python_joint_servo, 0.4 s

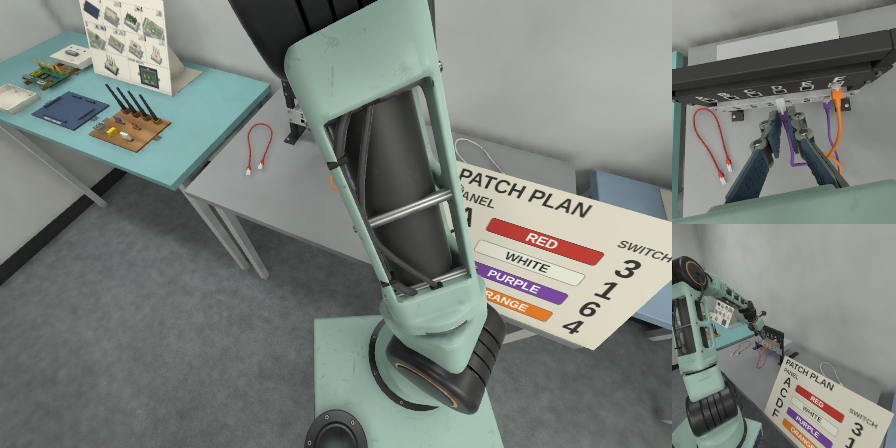R joints -51 27 -43 104 10 28 26, 616 105 199, 49 -11 -87, -30 -95 -5, 12. Torso joints 340. Base. Camera -11 131 642, 53 -3 -85, -6 -100 0
arm.servo_j([-0.888, 0.478, -0.756, 1.813, 0.174, 0.497, 0.457])
arm.gripper.move(0.012)
torso.move(0.340)
base.move(0.000, 0.000, 0.000)

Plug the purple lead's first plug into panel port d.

arm.servo_j([-0.850, 0.487, -0.731, 1.801, 0.189, 0.490, 0.426])
arm.gripper.move(0.000)
